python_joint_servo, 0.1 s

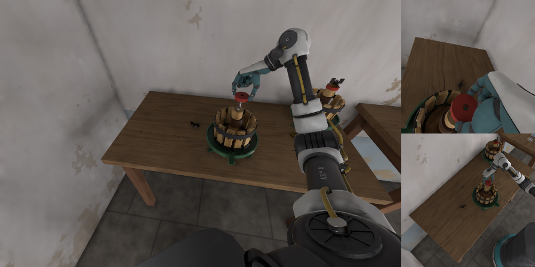R joints 49 54 91 81 -104 -7, 497 -427 304, -12 21 -97, 90 44 -1, 33, tips 14 13 124, 15 77 125, 6 45 63, -10 43 56, -22 42 51. Torso joints 311. Base. Head -26 43. Camera 96 -42 632, 61 -32 -72, -44 -90 2
arm.servo_j([0.857, 0.940, 1.591, 1.409, -1.821, -0.114])
arm.gripper.move(0.033)
arm.move_thumb(0.014, 0.013, 0.124)
arm.move_index(0.015, 0.077, 0.125)
arm.move_middle(0.006, 0.045, 0.063)
arm.move_ring(-0.010, 0.043, 0.056)
arm.move_little(-0.022, 0.042, 0.051)
torso.move(0.311)
base.move(0.000, 0.000, 0.000)
head.move(-0.453, 0.751)

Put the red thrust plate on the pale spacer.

arm.servo_j([0.835, 0.943, 1.596, 1.408, -1.803, -0.121])
arm.gripper.move(0.018)
arm.move_thumb(0.015, 0.033, 0.121)
arm.move_index(0.018, 0.057, 0.121)
arm.move_little(-0.021, 0.041, 0.051)
head.move(-0.452, 0.752)
